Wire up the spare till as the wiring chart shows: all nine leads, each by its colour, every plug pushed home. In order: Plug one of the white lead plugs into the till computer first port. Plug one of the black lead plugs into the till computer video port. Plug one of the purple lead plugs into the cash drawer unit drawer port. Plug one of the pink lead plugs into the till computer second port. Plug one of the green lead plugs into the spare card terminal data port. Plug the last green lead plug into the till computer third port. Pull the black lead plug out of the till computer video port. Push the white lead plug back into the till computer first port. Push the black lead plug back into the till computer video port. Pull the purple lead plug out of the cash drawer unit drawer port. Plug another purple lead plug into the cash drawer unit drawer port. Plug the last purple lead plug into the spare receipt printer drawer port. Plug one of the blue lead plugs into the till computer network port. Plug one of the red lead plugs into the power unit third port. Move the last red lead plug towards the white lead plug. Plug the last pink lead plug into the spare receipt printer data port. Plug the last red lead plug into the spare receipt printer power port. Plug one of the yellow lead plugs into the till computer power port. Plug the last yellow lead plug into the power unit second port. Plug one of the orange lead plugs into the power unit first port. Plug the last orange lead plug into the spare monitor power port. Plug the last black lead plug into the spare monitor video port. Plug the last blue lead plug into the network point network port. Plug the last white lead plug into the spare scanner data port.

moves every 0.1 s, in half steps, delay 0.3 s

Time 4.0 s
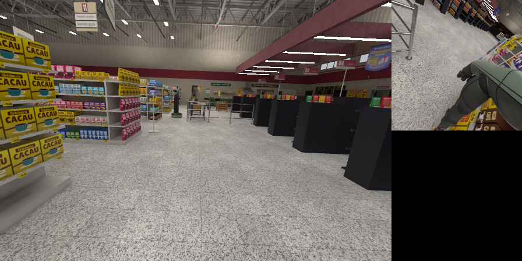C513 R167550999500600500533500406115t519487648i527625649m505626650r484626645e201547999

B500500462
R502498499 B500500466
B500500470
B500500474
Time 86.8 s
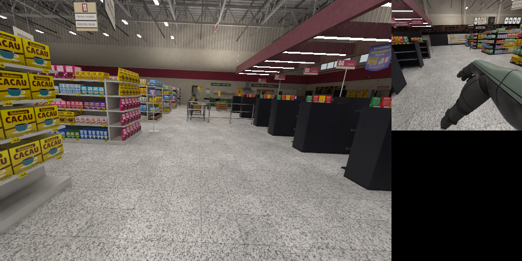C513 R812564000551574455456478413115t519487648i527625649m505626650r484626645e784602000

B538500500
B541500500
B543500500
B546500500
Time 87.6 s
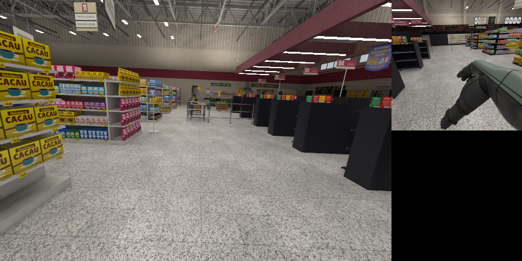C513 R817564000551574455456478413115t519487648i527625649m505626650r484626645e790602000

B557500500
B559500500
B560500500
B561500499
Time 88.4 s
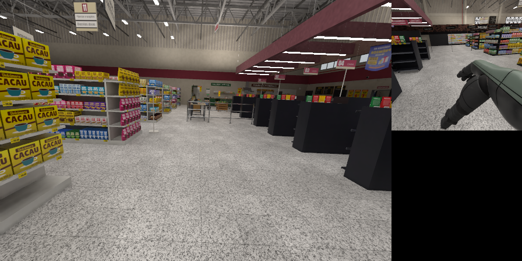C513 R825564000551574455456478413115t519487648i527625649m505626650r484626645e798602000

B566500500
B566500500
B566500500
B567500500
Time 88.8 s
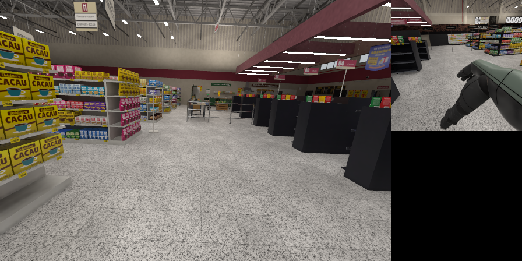C513 R829564000551574455456478413115t519487648i527625649m505626650r484626645e802602000

B567500499
B566500499
B565500500
B564500500
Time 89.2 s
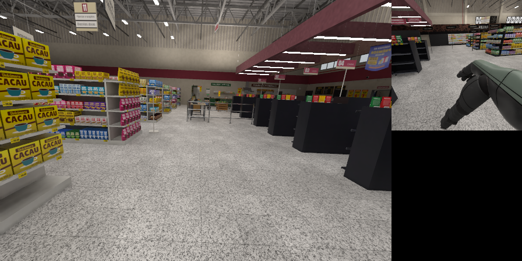C513 R834564000551574455456478413115t519487648i527625649m505626650r484626645e807602000

B564500500
B563500500
B561500500
B560500500
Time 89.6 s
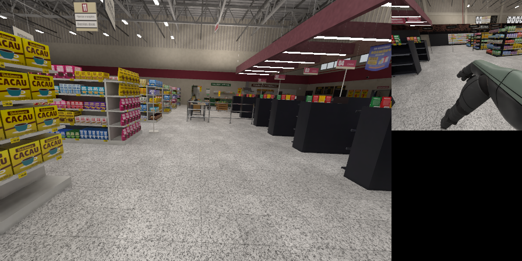C513 R838564000551574455456478413115t519487648i527625649m505626650r484626645e812602000

B558500500
B556500500
B554500500
B553500499
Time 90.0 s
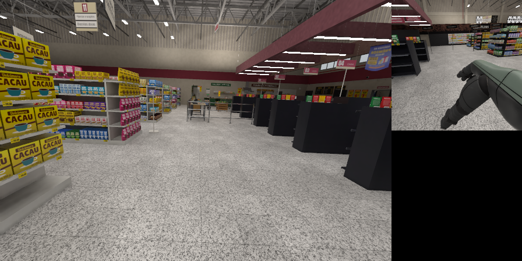C513 R843564000551574455456478413115t519487648i527625649m505626650r484626645e816602000

B551500499
B548500500
B545500500
B543500500
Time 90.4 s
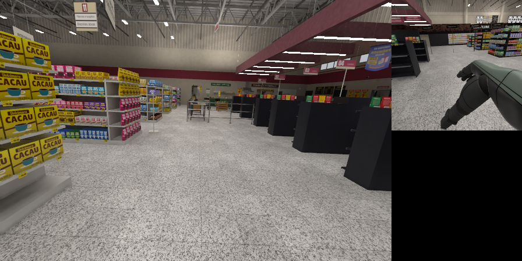C513 R847564000551574455456478413115t519487648i527625649m505626650r484626645e820602000

B540500500
B537500500
B535500500
B532500500
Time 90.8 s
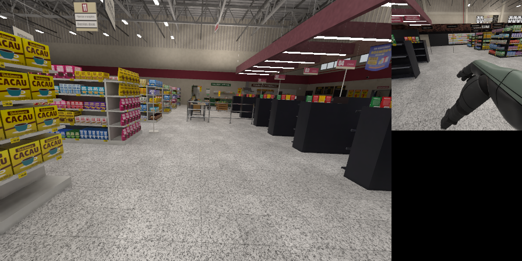C513 R850564000551574455456478413115t519487648i527625649m505626650r484626645e823602000

B528500500
B525500500
B522500500
B518500500
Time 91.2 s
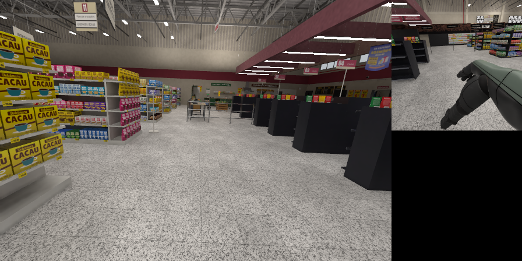C513 R852564000551574455456478413115t519487648i527625649m505626650r484626645e825602000

B515500500
B512500500
B508500500
B504500500
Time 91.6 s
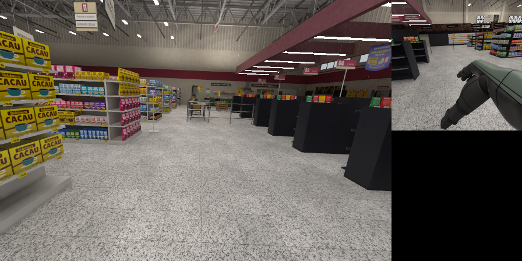C513 R854564000551574455456478413115t519487648i527625649m505626650r484626645e827602000

B502500500
B503500500
B505500500
B509500500
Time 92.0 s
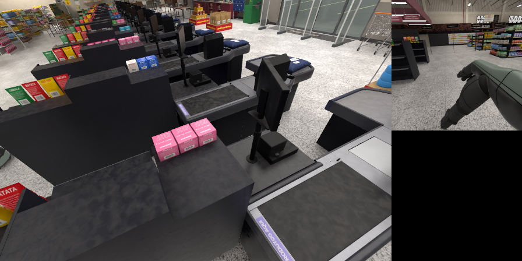C542 R000755578565574481497478403115t519487648i527625649m505626650r484626645e000792659

B513500500
B517500500
B520500500
B523500500
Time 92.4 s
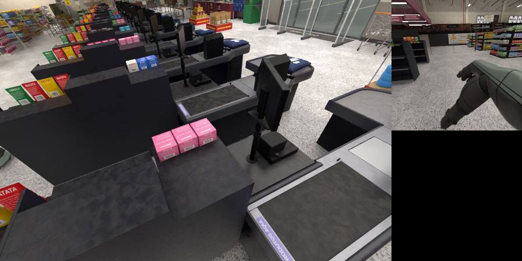C542 R000755576565574481496478403115t519487648i527625649m505626650r484626645e000792657

B527500500
B530500500
B533500500
B536500499
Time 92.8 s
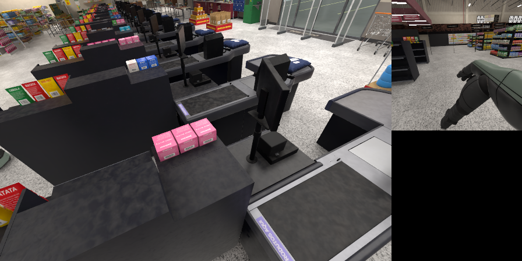C542 R000755569565574481496478403115t519487648i527625649m505626650r484626645e000792650

B539500499
B542500500
B545500500
B548500500
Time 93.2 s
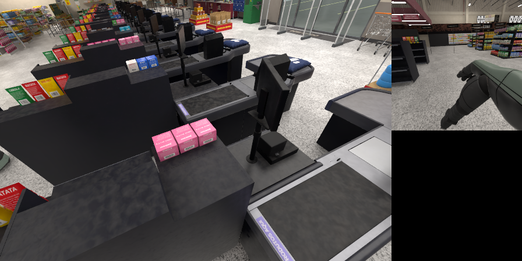C542 R000755557565574481496478403115t519487648i527625649m505626650r484626645e000792638

B550500500
B552500500
B554500500
B556500500
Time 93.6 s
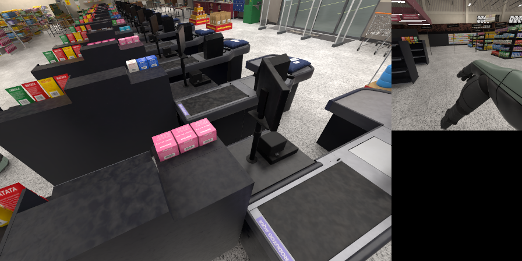C542 R000755540565574481496478403115t519487648i527625649m505626650r484626645e000792621

B558500500
B560500500
B561500499
B563500499
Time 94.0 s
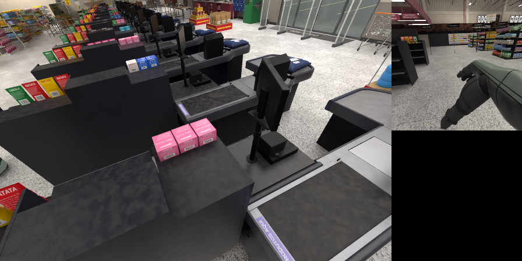C542 R000755520565574481496478403115t519487648i527625649m505626650r484626645e000792601

B564500500
B564500500
B565500500
B566500500
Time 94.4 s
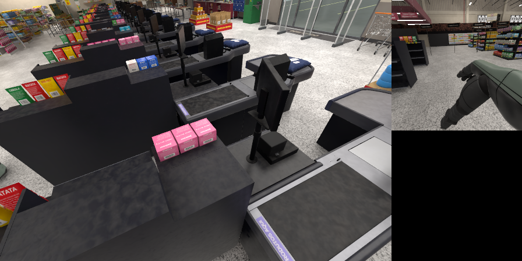C542 R000755497565574481496478403115t519487648i527625649m505626650r484626645e000792578

B566500500
B566500500
B567500500
B567500499
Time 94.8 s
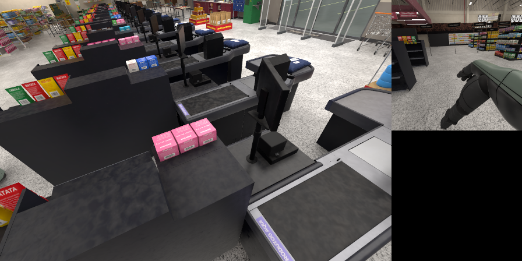C542 R000755473565574481496478403115t519487648i527625649m505626650r484626645e000792554

B566500499
B565500500
B564500500
B563500500
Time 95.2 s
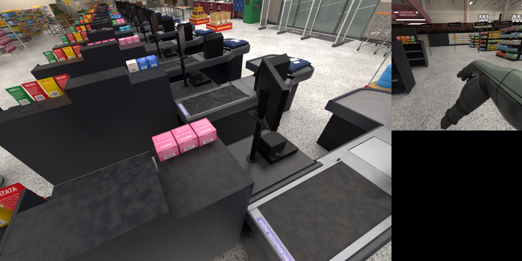C542 R000755448565574481496478403115t519487648i527625649m505626650r484626645e000792529

B562500500
B561500500
B559500500
B557500500
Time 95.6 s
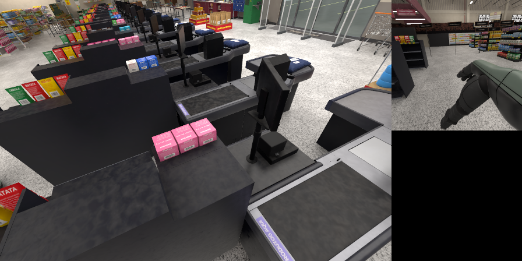C542 R000755424565574481496478403115t519487648i527625649m505626650r484626645e000792505

B556500499
B554500499
B551500500
B549500500
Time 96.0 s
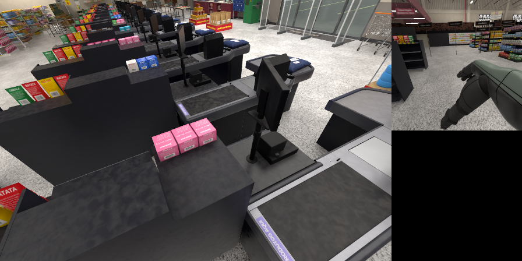C542 R000755401565574481496478403115t519487648i527625649m505626650r484626645e000792483

B547500500
B544500500
B541500500
B538500500
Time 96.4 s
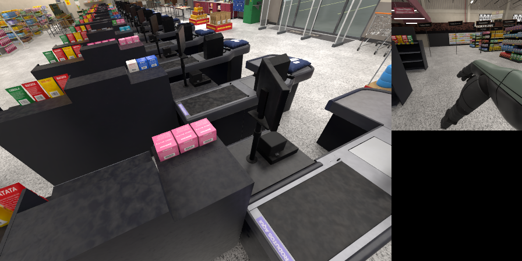C542 R000755382565574481496478403115t519487648i527625649m505626650r484626645e000792463

B535500500
B532500500
B529500500
B526500500
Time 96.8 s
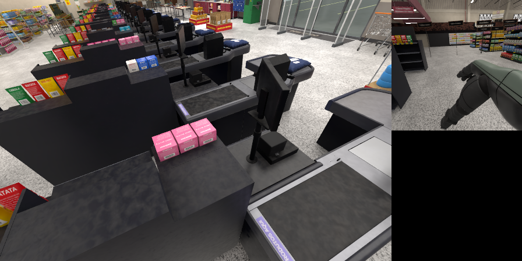C542 R000755366565574481496478403115t519487648i527625649m505626650r484626645e000792448

B523500500
B519500500
B515500500
B512500500
